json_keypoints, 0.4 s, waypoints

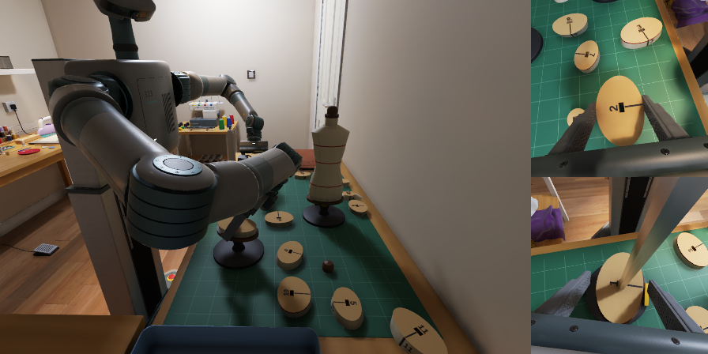R 388 -155 100, -54 14 -83, 25 97 0, 103. L 361 286 60, 5 -56 -83, -100 -8 0, 80. Base. Camera 563 -780 528, -13 91 -40, 99 13 -2
{"right": {"points": [452.8, -171.7, 200.1, 373.0, -214.2, 100.0, 403.9, -95.2, 100.4]}, "left": {"points": [355.0, 353.1, 159.5, 311.1, 282.1, 59.9, 410.3, 290.2, 60.2]}, "base": [0.0, 0.0, 0.000]}

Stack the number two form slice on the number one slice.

{"right": {"points": [499.7, -226.4, 249.1, 419.8, -258.9, 145.4, 468.9, -146.2, 145.2]}, "left": {"points": [399.3, 263.5, 263.3, 337.0, 211.4, 164.2, 422.9, 185.7, 164.3]}, "base": [0.0, 0.1, 0.000]}
